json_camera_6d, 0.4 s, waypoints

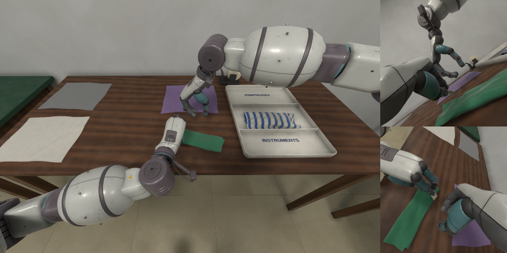R 38 -60 625, 34 66 67, -88 -3 48, 30, tips 21 33 153, 29 83 155, 6 83 154. L -42 -1 607, 5 -15 99, -14 98 15, 0, tips 20 -50 154, 29 -65 156, 7 -56 151. Base. Head 0 49. Camera 1323, 0 -66 -75
{"right": {"position": [0.038, -0.060, 0.625], "rotation": [-0.341, 0.747, -0.570, -0.877, -0.035, 0.479], "gripper": 0.030, "thumb": [0.021, 0.033, 0.153], "index": [0.029, 0.083, 0.155], "middle": [0.006, 0.083, 0.154]}, "left": {"position": [-0.042, -0.001, 0.607], "rotation": [0.989, 0.143, -0.025, -0.138, 0.979, 0.151], "gripper": 0.000, "thumb": [0.020, -0.050, 0.154], "index": [0.029, -0.065, 0.156], "middle": [0.007, -0.056, 0.151]}, "base": [0.000, 0.000, 0.000], "head": [0.003, 0.849]}

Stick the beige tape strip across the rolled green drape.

{"right": {"position": [0.024, -0.049, 0.632], "rotation": [-0.340, 0.748, -0.570, -0.878, -0.036, 0.477], "gripper": 0.030, "thumb": [0.022, 0.033, 0.153], "index": [0.029, 0.083, 0.155], "middle": [0.006, 0.084, 0.154]}, "left": {"position": [-0.042, 0.010, 0.616], "rotation": [0.989, 0.143, -0.027, -0.137, 0.979, 0.150], "gripper": 0.000, "thumb": [0.025, -0.083, 0.140], "index": [0.028, -0.040, 0.145], "middle": [0.007, -0.053, 0.149]}, "base": [0.000, 0.000, 0.000], "head": [0.004, 0.848]}
